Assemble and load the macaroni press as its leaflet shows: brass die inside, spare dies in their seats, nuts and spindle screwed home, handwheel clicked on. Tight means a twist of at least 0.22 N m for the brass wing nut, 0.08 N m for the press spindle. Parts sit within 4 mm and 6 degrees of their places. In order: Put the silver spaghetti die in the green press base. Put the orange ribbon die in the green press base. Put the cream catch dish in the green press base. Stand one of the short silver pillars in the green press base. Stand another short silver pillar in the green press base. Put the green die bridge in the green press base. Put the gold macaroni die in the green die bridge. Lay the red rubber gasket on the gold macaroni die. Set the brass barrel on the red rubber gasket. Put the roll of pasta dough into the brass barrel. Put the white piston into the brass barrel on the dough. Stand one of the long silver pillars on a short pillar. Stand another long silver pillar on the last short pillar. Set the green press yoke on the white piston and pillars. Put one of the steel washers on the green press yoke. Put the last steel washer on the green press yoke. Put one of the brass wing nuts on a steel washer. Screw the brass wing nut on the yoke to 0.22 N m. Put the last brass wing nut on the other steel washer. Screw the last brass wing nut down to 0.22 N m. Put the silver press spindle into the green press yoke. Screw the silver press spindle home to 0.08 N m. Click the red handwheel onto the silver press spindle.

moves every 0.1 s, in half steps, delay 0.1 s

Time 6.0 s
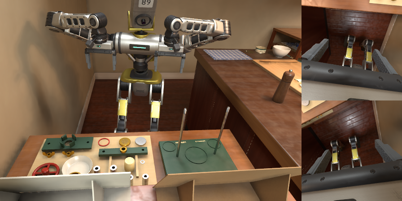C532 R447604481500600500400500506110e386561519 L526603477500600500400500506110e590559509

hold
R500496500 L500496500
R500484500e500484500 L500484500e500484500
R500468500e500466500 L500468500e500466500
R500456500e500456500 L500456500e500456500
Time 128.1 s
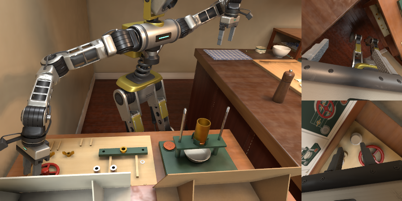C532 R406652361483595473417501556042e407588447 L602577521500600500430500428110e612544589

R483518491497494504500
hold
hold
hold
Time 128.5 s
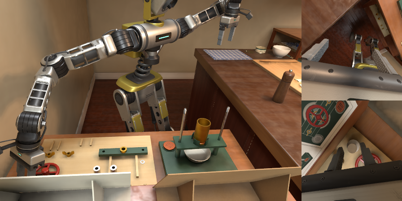C532 R403655360482594471415500553042e408588446 L602577521500600500430500428110e612544589

R500512500e502508498
R500526498e507512495
R498528498
R500522500
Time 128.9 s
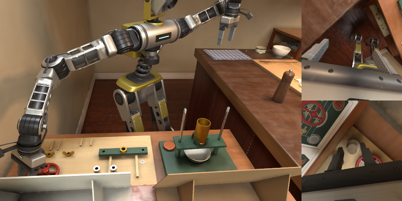C532 R403659359482594471415500553042e408589445 L602577520500600500430500429110e612544589

R500516500
R500510500
hold
hold
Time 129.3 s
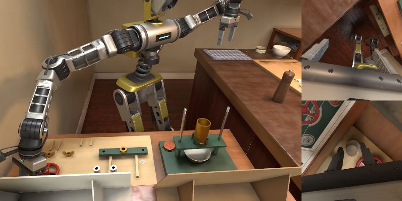C532 R402662359482594471415500553042e409590444 L602577520500600500430500428110e612544589

R500500500500498500477
hold
hold
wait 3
R500478500
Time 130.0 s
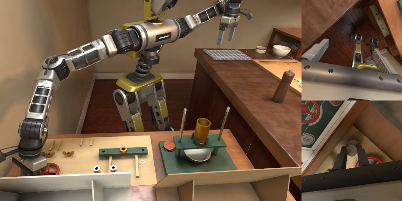C532 R403662359482594471415500553025e409590444 L602577521500600500430500428110e612544589

R503458505
R521452523500498500500e481498531
R537454546500494500500e476510551
R551454565500492500500e474510563
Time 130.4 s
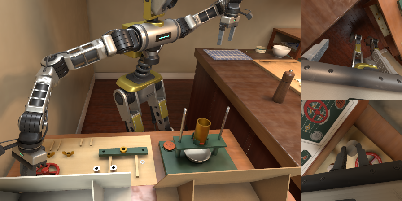C532 R405655362482594471415500552025e407589448 L602577520500600500430500428110e612544589

R561454574500492500500e476506563
R567456577502490500500e481504558
R569456576502490500500e486504548
R574458572500490500500e490500539
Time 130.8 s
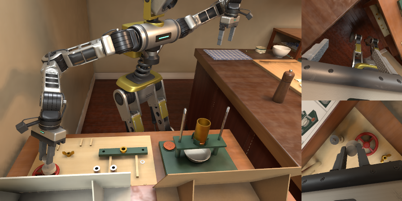C532 R417645377484594469411500546025e401590462 L602577521500600500430500428110e612544589

R576458571500488498500e493498529
R581456565502488498500e496498516
R586456558502490498500e501498494
R592456549502490500500e504494472
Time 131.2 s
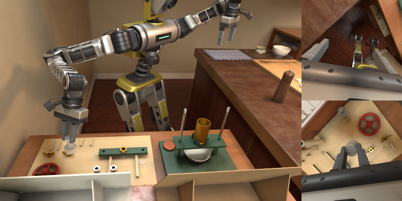C532 R434635392486594468408500539025e400590468 L602577521500600500430500428110e612544589

R595456539500490500500e510488451
R599456526500492500500e518482426
R604458510502492498500e529474403
R606462494502490498500e541460391
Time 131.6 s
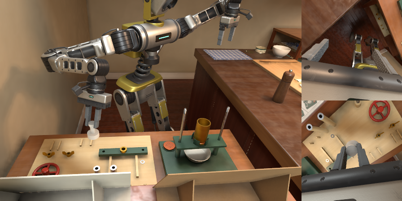C532 R454625401488594467405500533025e402588458 L602577521500600500430500428110e612544589

R606466482500490500500e558450388
R607466478500490500500
R607466478500490498500
R604468480500490498500
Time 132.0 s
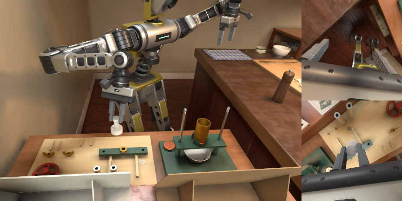C532 R477617397490594467403499526025e414577434 L602577520500600500430500429110e612544589

R606466480500490498500
R606468482500490500500
R608470484498488500500
R607470486498488498500
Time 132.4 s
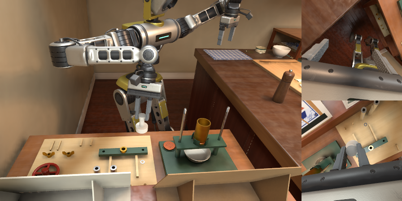C532 R500610393493594467402499519025e432563418 L602577520500600500430500428110e612544589

R607470488500490498500e595454472
R608474495500490500500
R609478505498488500500
R606488521500486500500
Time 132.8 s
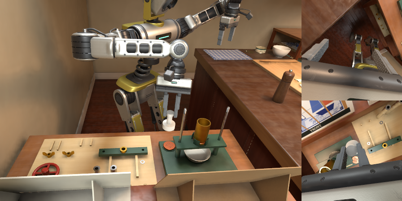C532 R524604391496594466401499511025e454553411 L602577520500600500430500428110e612544589

R604498532500484498500
R598508548498480498500
R586516560498478500500e576492508
R566520559500480500500e559494509
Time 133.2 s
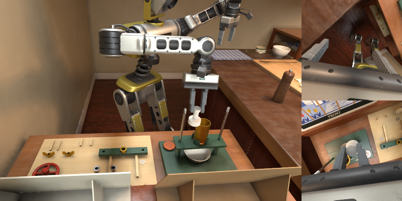C532 R547603397500594466400500499025e475550411 L602577520500600500430500429110e612544589

R545520550500486498500
R524522530500492498500
R508520511
R502512502
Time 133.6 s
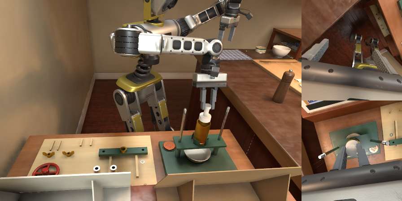C532 R558608408504594465401500488025e485550412 L602577521500600500430500429110e612544589

hold
hold
R498502500
R498506500502500500500
R498512500
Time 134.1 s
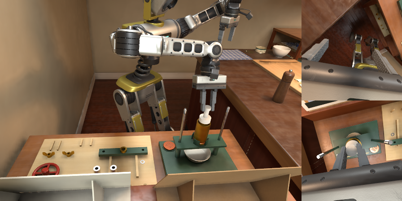C532 R558610408504594466401500487025e485551412 L602577521500600500430500429110e612544589

R498514500
hold
R500502500
hold
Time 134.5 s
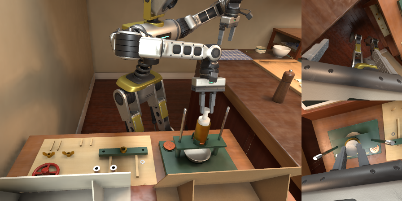C532 R558612408504594466401500487025e485552412 L602577520500600500430500428110e612544589

hold
R500512500
R500524500
R500532500
R502532500
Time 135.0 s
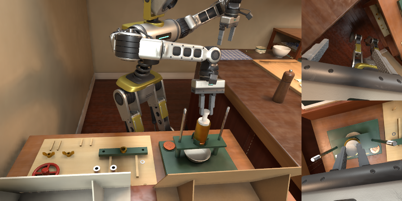C532 R558614408504594466401500487025e485553411 L602577521500600500430500428110e612544589

R500524500
R500516500
hold
hold
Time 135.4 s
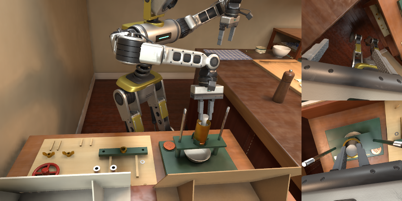C532 R558620408504594466401500487025e486556411 L602577521500600500430500428110e612544589

hold
R500500500500500500510
R500500500500500500509
hold
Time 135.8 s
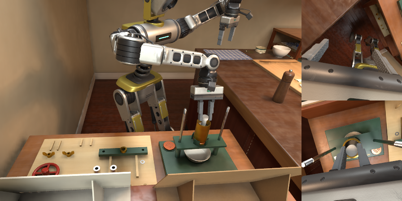C532 R558620408504594466401500487035e486556411 L602577521500600500430500428110e612544589

hold
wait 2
R500480500
R495462495
R473452476496502499500
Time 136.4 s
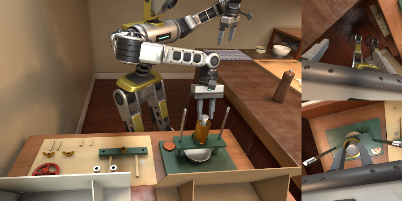C532 R558617408504594466401500487034e486555411 L602577520500600500430500428110e612544589

R448450456492506499500
R434452443490506498500
R429458438490506500500e425486498
R423474437490506500500
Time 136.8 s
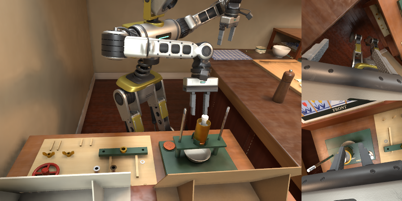C532 R546607398504592461400500491034e475552410 L602577520500600500430500429110e612544589

R418492439490506500500
R414514442490506500500
R413526450490506498500
R413538460492506499500
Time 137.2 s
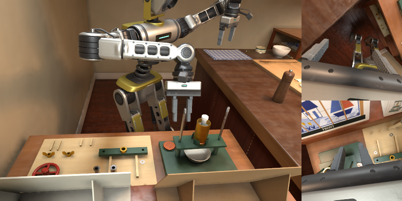C532 R525607384502588453400500496034e452556411 L602577520500600500430500428110e612544589

R414546466494504501503
R416550469494504501500
R418552469
R416554469496504501500
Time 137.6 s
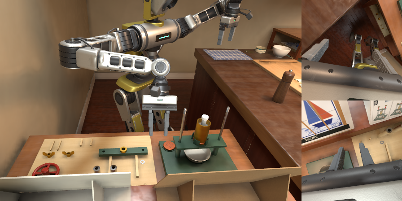C532 R509617378501586450400500498037e439562415 L602577521500600500430500428110e612544589

R416556469494504501500
R420556469494504499500
R419554471494504499500
R421552472494504501500
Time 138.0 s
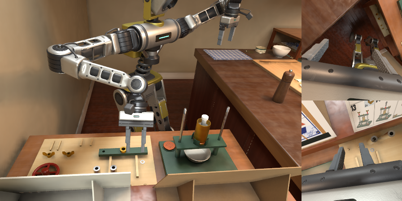C532 R491629371500584446400500501037e425570423 L602577521500600500430500428110e612544589

R427550472494504501500
R443540477
R460528486496502499500
R479514493
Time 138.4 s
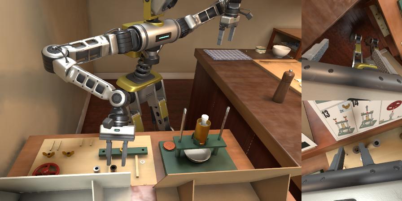C532 R477639365498582443400500503037e417574430 L602577521500600500430500428110e612544589

R494504497
R500500500
hold
R500502500
R502514500
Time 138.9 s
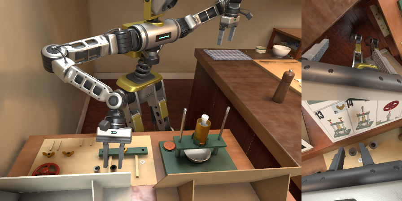C532 R475640365498582442400500503037e416574431 L602577521500600500430500428110e612544589

R502528500
R500538500
R500544500
R500540500
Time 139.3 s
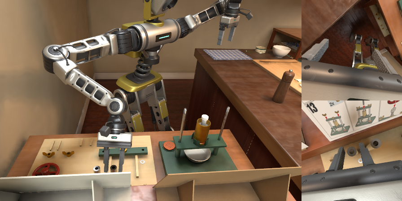C532 R475647365498582443400500504037e418574429 L602577521500600500430500429110e612544589

R500530500
R500518500
R500510500
R500506500
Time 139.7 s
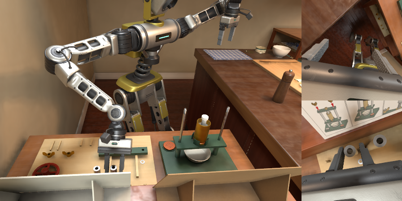C532 R475652365498582442400500503037e420573427 L602577521500600500430500429110e612544589

hold
hold
R500498500500500500478
hold
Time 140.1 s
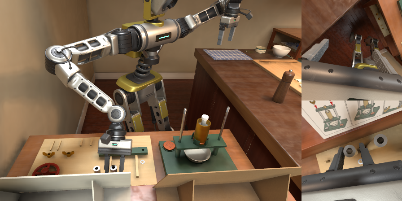C532 R475653365498582443400500504036e420573427 L602577521500600500430500428110e612544589

hold
hold
R500500500500500500493
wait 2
R500480500
R502456500
R504440503
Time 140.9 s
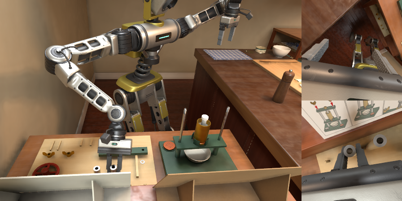C532 R475651365498582443400500503021e420573427 L602577520500600500430500428110e612544589

R511434506
R542438517
R570446529
R586448536
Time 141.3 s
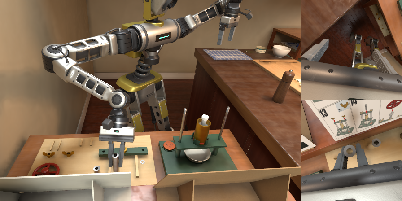C532 R479638367498582443400500503021e418573429 L602577521500600500430500428110e612544589

R587446538500502500500
R587446538
R589446538
R589444538
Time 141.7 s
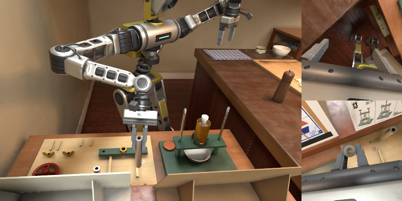C532 R498626375498582443400500504021e429570420 L602577521500600500430500428110e612544589

R587444538
R585442538500502500500e588466469
R586442536e591462476
R586442536e590462484
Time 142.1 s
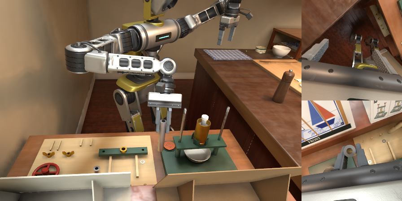C532 R517614383497582443400500505021e447564412 L602577520500600500430500428110e612544589

R585440538e590460492
R583438537
R584438535
R586440534
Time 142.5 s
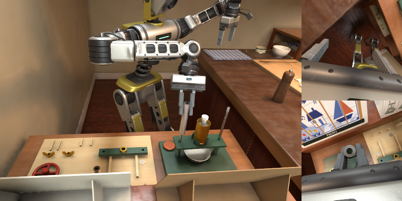C532 R536601391497582443400500506021e467555409 L602577521500600500430500429110e612544589

R586442534500502500500
R588442534e590450532
R589444536e587446542
R591456538e587450552
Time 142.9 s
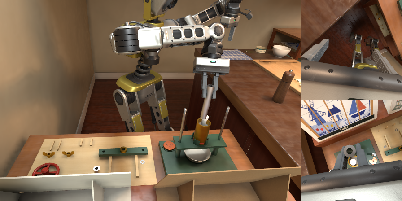C532 R555588398496582443400500507021e487546414 L602577520500600500430500429110e612544589

R589470540500502498500e587468554
R577486536e576488546
R560500532
R533512519498500500500
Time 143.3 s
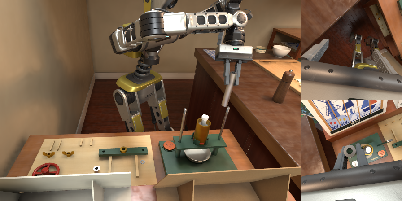C532 R574580407495582443400500508021e506539425 L602577521500600500430500428110e612544589

R511516506
R502512500
hold
hold
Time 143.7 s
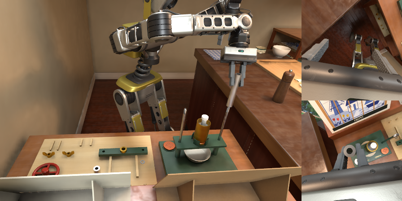C532 R579583409496582443400500508021e510540427 L602577520500600500430500429110e612544589

hold
R498504500
R498508500
R500512498
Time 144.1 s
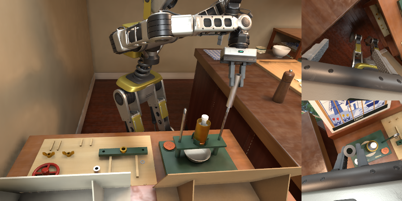C532 R579584409496582443400500508021e510541427 L602577521500600500430500429110e612544589

R500512498
R500506500
hold
hold
